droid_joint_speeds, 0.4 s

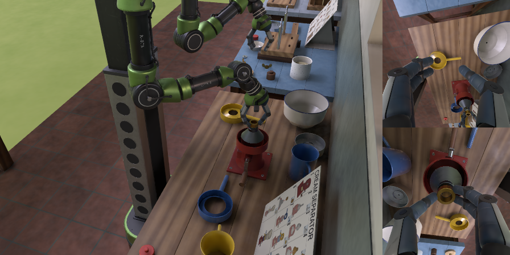R joints -40 -10 105 -17 -59 -152, 391 4 230, 0 0 -100, -96 -29 0, 27, tips 0 -24 145, 12 20 146, -12 20 146. L joints 53 -12 127 36 -96 123, 322 430 351, 0 0 -100, 97 -26 -1, 48, tips 0 33 145, 12 -32 147, -12 -32 147. Torso joints 816. Base. Camera 540 -1064 1041, -29 73 -62, 94 34 -3

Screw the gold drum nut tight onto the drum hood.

[-0.19, 0.33, -0.33, -0.63, -1.24, 1.90, 0.90, 0.000, 0.000, 0.000, 0.000, 0.000, 0.000, 0.000, 0.000, 0.000, 0.00, 0.00, 0.00, 0.00, 0.00, 0.00, 0.62, 0.000, 0.000, 0.000, 0.000, 0.000, 0.000, 0.000, 0.000, 0.000, 0.000, 0.000, 0.000, 0.000]
